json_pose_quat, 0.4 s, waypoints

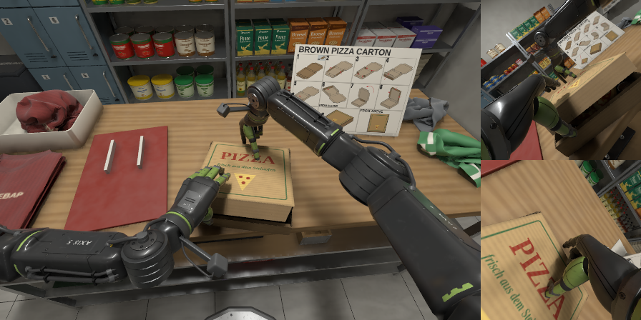R 598 -31 65, -31 -11 -95, 90 30 -32, 70, tips 15 -11 123, 15 105 124, 6 43 74, -10 40 66, -21 39 60. L 384 56 114, 49 -20 -85, -80 30 -52, 96, tips 15 10 123, 21 -106 124, 4 -107 125, -13 -107 121, -28 -104 102. Base. Head 0 49. Camera 101 2 576, 66 0 -75, 0 -100 0
{"right": {"position": [0.598, -0.031, 0.065], "rotation": [0.095, -0.575, -0.802, 0.134], "gripper": 0.070, "thumb": [0.015, -0.011, 0.123], "index": [0.015, 0.105, 0.124], "middle": [0.006, 0.043, 0.074], "ring": [-0.010, 0.040, 0.066], "little": [-0.021, 0.039, 0.060]}, "left": {"position": [0.384, 0.056, 0.114], "rotation": [0.151, -0.544, 0.793, -0.227], "gripper": 0.096, "thumb": [0.015, 0.010, 0.123], "index": [0.021, -0.106, 0.124], "middle": [0.004, -0.107, 0.125], "ring": [-0.013, -0.107, 0.121], "little": [-0.028, -0.104, 0.102]}, "base": [0.000, 0.000, 0.000], "head": [-0.002, 0.850]}

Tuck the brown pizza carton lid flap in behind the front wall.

{"right": {"position": [0.591, -0.049, 0.063], "rotation": [0.095, -0.575, -0.801, 0.134], "gripper": 0.071, "thumb": [0.014, -0.012, 0.123], "ring": [-0.010, 0.040, 0.065]}, "left": {"position": [0.390, 0.001, 0.140], "rotation": [0.145, -0.546, 0.796, -0.216], "thumb": [0.015, 0.012, 0.123], "index": [0.022, -0.106, 0.124], "little": [-0.028, -0.104, 0.103]}, "head": [0.001, 0.848]}
